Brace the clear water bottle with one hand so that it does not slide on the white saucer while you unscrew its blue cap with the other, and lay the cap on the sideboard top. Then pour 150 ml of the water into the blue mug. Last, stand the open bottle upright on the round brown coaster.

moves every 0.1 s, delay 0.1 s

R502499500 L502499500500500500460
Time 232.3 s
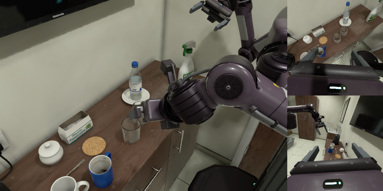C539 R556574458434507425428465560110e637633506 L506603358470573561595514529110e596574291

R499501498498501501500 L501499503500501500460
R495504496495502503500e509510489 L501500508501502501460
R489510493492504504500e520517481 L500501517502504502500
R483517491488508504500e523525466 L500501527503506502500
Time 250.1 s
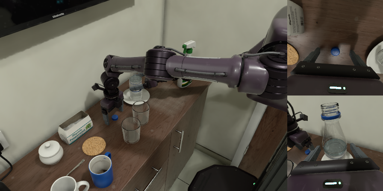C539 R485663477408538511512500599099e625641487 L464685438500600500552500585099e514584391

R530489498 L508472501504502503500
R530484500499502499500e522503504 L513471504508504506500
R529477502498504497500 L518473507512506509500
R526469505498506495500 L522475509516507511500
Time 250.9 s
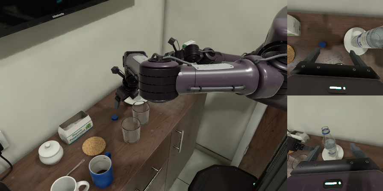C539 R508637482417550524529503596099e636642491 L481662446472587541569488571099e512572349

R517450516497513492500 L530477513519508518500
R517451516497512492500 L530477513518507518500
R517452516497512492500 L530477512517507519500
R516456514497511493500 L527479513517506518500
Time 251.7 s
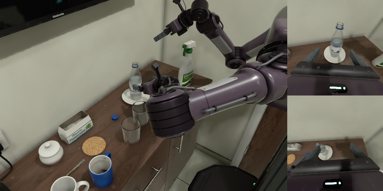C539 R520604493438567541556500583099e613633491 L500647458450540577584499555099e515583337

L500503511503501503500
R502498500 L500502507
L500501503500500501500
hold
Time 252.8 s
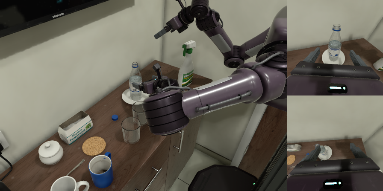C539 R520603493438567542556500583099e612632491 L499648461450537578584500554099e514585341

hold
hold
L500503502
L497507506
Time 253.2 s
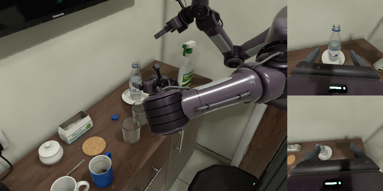C539 R520603493438567542556500583099e612632491 L499649462450537578584500554099e514585342

L494513512
L491518517
L488521520
L487520522
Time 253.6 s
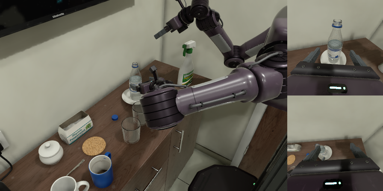C539 R520603493438567542556500583099e612632491 L494657469450537578584500554099e512589350

L487516523
L487512521
L489507519
L491504516e499502519
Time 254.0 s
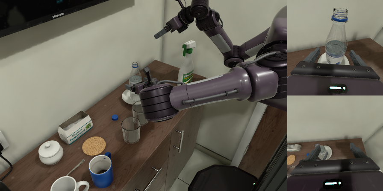C539 R520603493438567542556500583099e612632491 L488663478450537578584500554099e512594360

L494502511
L497500507
L500499503
hold
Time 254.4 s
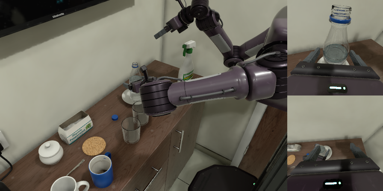C539 R520603493438567542556500583099e612633491 L485663482450537578584500554099e511594364

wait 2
L501499500500500500460
L501499500500500500460
L501499500500500500460
hold
L501499500500500500460
L501499500500500500460
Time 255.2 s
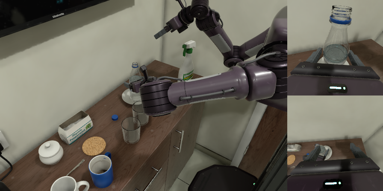C539 R520603493438567542556500583099e612633491 L485663482450537578584500554073e511593364

L501499500500500500460
L501499499500500500490
L501499499500500500490
L501496500500500500490
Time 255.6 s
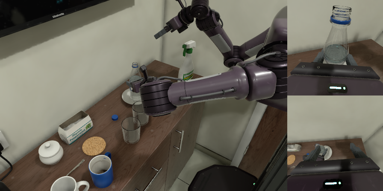C539 R520603493438567542556501583099e612633491 L485663482450537578584500554060e511593364

L501491499500500500490
L502482499
L502475497
L502468491501500499500
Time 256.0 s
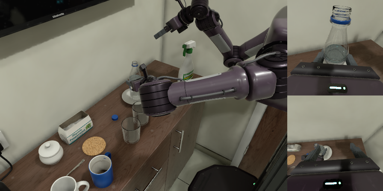C539 R520603493438567542556500583099e612633491 L485659481450538578584499554059e511590361

L502464484502499498500
L503463475503498497500
L504464468503498495500
L504467462504498494500
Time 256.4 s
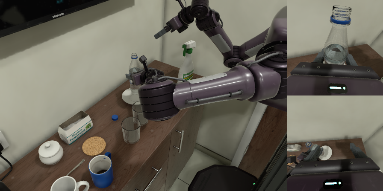C539 R520603493438567542556501583099e612633491 L486646475450537578583496555059e512585350

L504469457504498494500e516485453
L505473454504498493500
L505476453505497492500
L505481451505497492500
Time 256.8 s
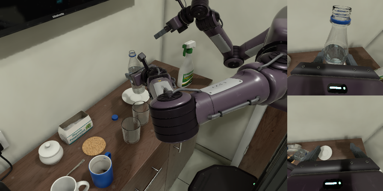C539 R520603493438567542556500583099e612633491 L488632453452538579580482558059e523579322

L505485451505497492500
L505491449504497492500
L506496449504498492500
L506502448505498492500
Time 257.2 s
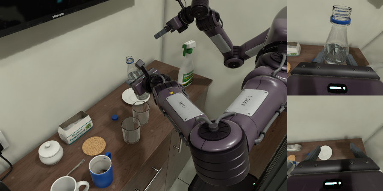C539 R520603493438567542556500583099e612633491 L489627434452538579575470559059e538579307

L505507448505497492500
L505513450504497492500e548500480
L505517451504497492500e543500486
L504521453504498492500e536496490
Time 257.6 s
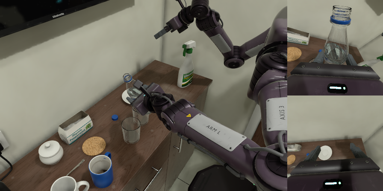C539 R520603493438567542556500583099e612633491 L492631409454539580567456560059e566578293

L504524456503498491500e526495494
L502523462504498491500e515497497
L500522469505499490500e506500499
L497519477506499489500
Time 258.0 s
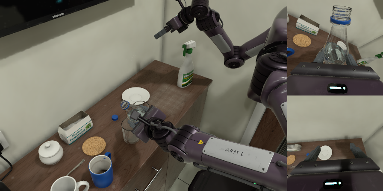C539 R520603493438567542556500583099e612633491 L493640392457540581560445559060e574577291

L495516484507499489500
L494512491507500490500
L495508495505500491500
L497504497503499494500
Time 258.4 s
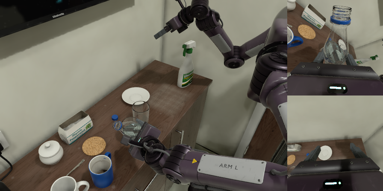C539 R520603493438567542556500583099e612633491 L490648384463537585549430552060e572578292

L499501498502499496500
L500499500502500498500
L501499500
hold
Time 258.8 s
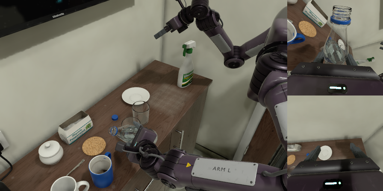C539 R520603493438567542556500583099e612633491 L489650383465536586544425550060e569579292

hold
L501500499501500498500
L501502499502500496500
L499505498505500493500
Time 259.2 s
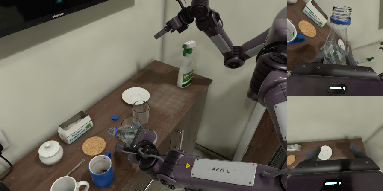C539 R520603493438567542556500583099e612633491 L489650383465536586543424549060e569579292

L498507498507500490500
L498510498508500488500
L498512497509500486500
L499512498509500486500e479505507
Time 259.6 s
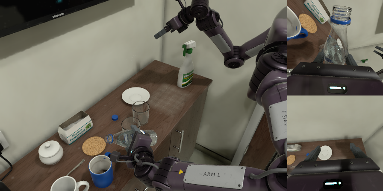C539 R520603493438567542556500583099e612633491 L487655382471532590529413540060e562582294

L500510499509500486500e476502509
L500507500508499487500e476500510
L500504500507499488500e471495513
L502500500506500490500e472494514
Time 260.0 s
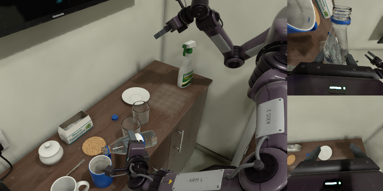C539 R520603493438567542556500583099e612633491 L486660381476525594510405528060e552581298

L503497500506500491500
R502499500 L502495500505500493500
L502494500504500495500
L502495500e489498506
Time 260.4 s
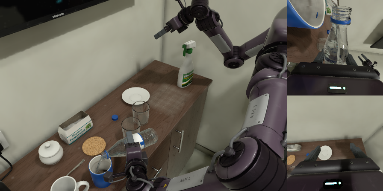C539 R520603493438567542556500583099e612633491 L486659381479520596498402520060e546581301

L502496501501500499500e491498506
L502497501501500499500e494500504
L501496500501500499500
L501497500501500499500
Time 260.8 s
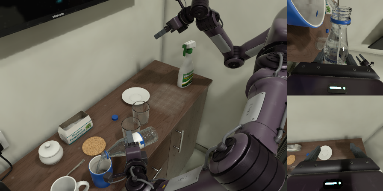C539 R520603493438567542556500583099e612633491 L486659382480519596496402518060e544580302

L501497500
L502497500501500499500
L502497500
L502497500500500499500
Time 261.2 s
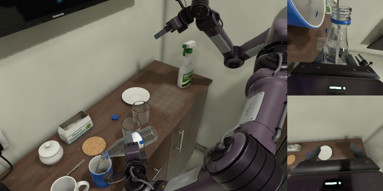C539 R520603493438567542556500583099e612633491 L486658381480518596494402517060e544580303

hold
L502497500501500499500
Le493500504
L501497501
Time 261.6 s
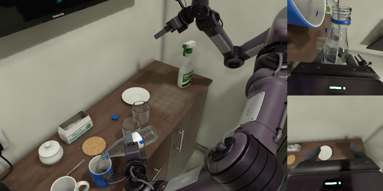C539 R520603493438567542556500583099e612633491 L486658381480517597493402516059e543580303

L501497501500500499500
hold
L502497500501500499500
hold
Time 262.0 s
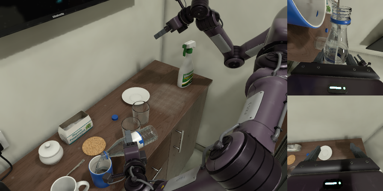C539 R520603493438567542556500583099e612633491 L486658381481518597492402516059e544580303

L502497501
hold
hold
hold
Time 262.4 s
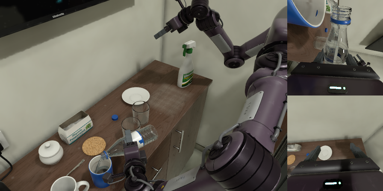C539 R520603493438567542556500583099e612633491 L486657382481517597491402515059e543580303

hold
Le494500503
L502497500
hold
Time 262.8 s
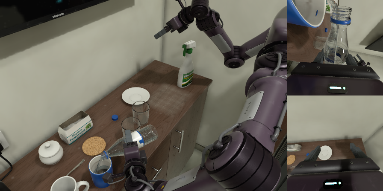C539 R520603493438567542556500583099e613632491 L486657382481517597491402515059e543580303

hold
hold
hold
hold
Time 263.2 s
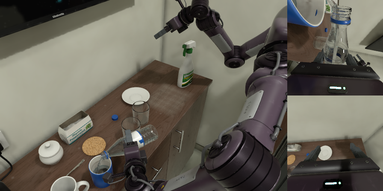C539 R520603493438567542556500583099e613632491 L486657381481517597491402515059e543580303

hold
hold
hold
hold
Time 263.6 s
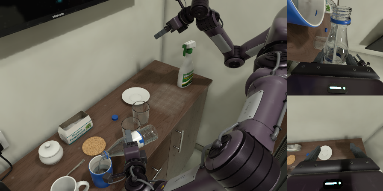C539 R520603493438567542556500583099e613632491 L486657381481517597491402515059e543580303

hold
hold
hold
hold
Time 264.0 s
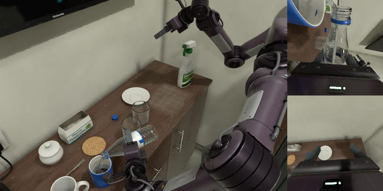C539 R520603493438567542556500583099e613632491 L486657381481517597491402515059e543580303

hold
hold
hold
hold
